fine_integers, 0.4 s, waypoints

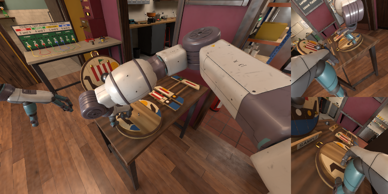R 628 -66 873, 0 -1 -100, 35 -94 1, 30, tips 24 24 135, 24 92 136, 9 56 79. L 707 239 970, 0 0 -100, -30 96 0, 119, tips 21 14 152, 30 -130 154, 6 -130 154. Base. Head -23 41. Camera 219 -32 1384, 70 -29 -65, -39 -92 0
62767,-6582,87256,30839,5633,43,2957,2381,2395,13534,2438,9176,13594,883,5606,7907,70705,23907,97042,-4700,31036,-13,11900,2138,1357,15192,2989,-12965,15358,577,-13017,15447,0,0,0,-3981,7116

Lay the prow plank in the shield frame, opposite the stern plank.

62727,-6552,85697,30899,5656,26,1454,2424,3993,13114,2668,7684,13095,884,5560,7942,70743,23811,97065,-4702,31029,-16,11900,2138,1351,15194,2989,-12959,15360,575,-13011,15448,14,-11,4,-3971,7115
